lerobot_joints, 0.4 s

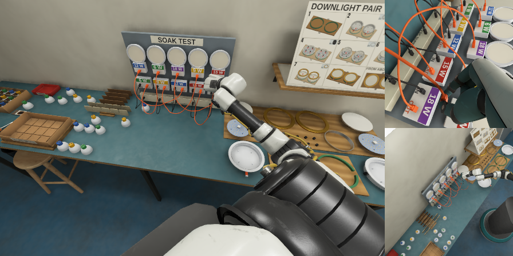R joints 6 49 102 24 -50 -37, 525 -534 236, 41 -68 -61, 84 55 -5, 1, tips 15 35 124, 15 59 126, 7 45 63, -10 43 56, -22 41 51. Torso joints 438. Base. Head -36 50. Camera 54 -51 717, 52 -38 -77, -59 -81 0
{"j1.pos": 5.9, "j2.pos": 48.6, "j3.pos": 101.6, "j4.pos": 23.6, "j5.pos": -49.8, "j6.pos": -37.0, "grip.pos": 1, "thumb_x.pos": 15.1, "thumb_y.pos": 35.5, "thumb_z.pos": 124.1, "index_x.pos": 15.5, "index_y.pos": 58.8, "index_z.pos": 126.3, "middle_x.pos": 6.8, "middle_y.pos": 44.8, "middle_z.pos": 62.9, "ring_x.pos": -10.0, "ring_y.pos": 42.7, "ring_z.pos": 56.3, "little_x.pos": -21.7, "little_y.pos": 41.4, "little_z.pos": 51.2, "t1.pos": 438.3, "forward.pos": 0.0, "left.pos": 0.0, "turn_left.pos": 0.0, "pan.pos": -36.0, "tilt.pos": 49.7}

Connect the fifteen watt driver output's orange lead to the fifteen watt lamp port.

{"j1.pos": 10.0, "j2.pos": 56.1, "j3.pos": 91.6, "j4.pos": 52.2, "j5.pos": -39.1, "j6.pos": -62.5, "grip.pos": 0, "thumb_x.pos": 17.0, "thumb_y.pos": 52.6, "thumb_z.pos": 117.9, "index_x.pos": 18.5, "index_y.pos": 40.2, "index_z.pos": 119.8, "middle_x.pos": 6.8, "middle_y.pos": 44.3, "middle_z.pos": 63.6, "ring_x.pos": -10.5, "ring_y.pos": 42.3, "ring_z.pos": 56.7, "little_x.pos": -21.1, "little_y.pos": 41.0, "little_z.pos": 51.6, "t1.pos": 438.3, "forward.pos": 0.2, "left.pos": 0.1, "turn_left.pos": 0.0, "pan.pos": -36.0, "tilt.pos": 49.7}
